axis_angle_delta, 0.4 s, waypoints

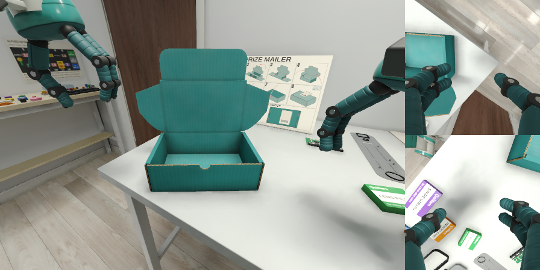R 346 -232 133, 5 7 -100, 96 27 7, 76, tips 0 -47 146, 12 46 147, -12 46 147. L 477 188 195, 0 -16 -99, 3 99 -16, 61, tips 0 40 146, 12 -38 146, -12 -38 146. Base. Head -3 27. Camera 199 -4 251, 89 -5 -45, -5 -100 0

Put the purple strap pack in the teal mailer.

right position: -4.3 -2.7 0.4; rotation: -0.04 0.12 -0.99 26.3; gripper: 7.6; thumb: 0.0 0.1 0.0; index: 0.0 0.0 0.0; middle: 0.0 0.0 0.0
left position: 0.0 0.2 -0.1; rotation: -0.36 0.93 0.05 0.6; gripper: 6.2; index: 0.0 -0.1 0.0; middle: 0.0 -0.1 0.0
base: 0.0 0.0 0.0
